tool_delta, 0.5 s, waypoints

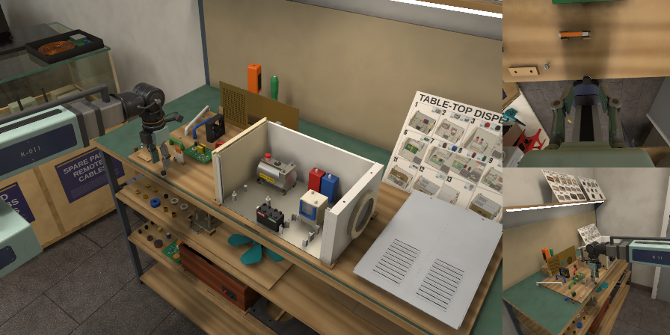R -305 759 1055, 0 100 0, 77 0 -64, 44. Base. Camera 829, -1 60 80, 100 2 0

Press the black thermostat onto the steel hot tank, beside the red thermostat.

R500500518500500500500 B499500500
